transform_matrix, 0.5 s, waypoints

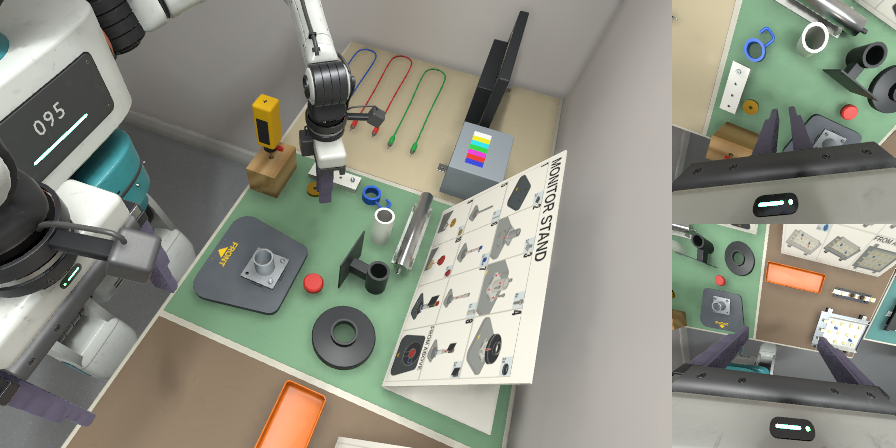R 380 -200 358, 0 0 -100, 0 -100 0, 128. L 427 245 101, 0 -1 -100, 51 -86 0, 20. Base. Camera 607 -271 770, -16 55 -82, 94 33 4
right matrix: 1.000 0.000 0.001 0.380 0.000 -1.000 0.002 -0.200 0.001 -0.002 -1.000 0.358; gripper: 0.128
left matrix: 0.859 0.512 -0.002 0.427 0.512 -0.859 -0.006 0.245 -0.005 0.004 -1.000 0.101; gripper: 0.020
base: 0.000 0.000 0.000

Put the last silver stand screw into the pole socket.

right matrix: 1.000 0.000 0.000 0.380 0.000 -1.000 0.001 -0.200 0.000 -0.001 -1.000 0.358
left matrix: 0.919 0.394 -0.001 0.452 0.394 -0.919 -0.004 0.346 -0.002 0.003 -1.000 0.079
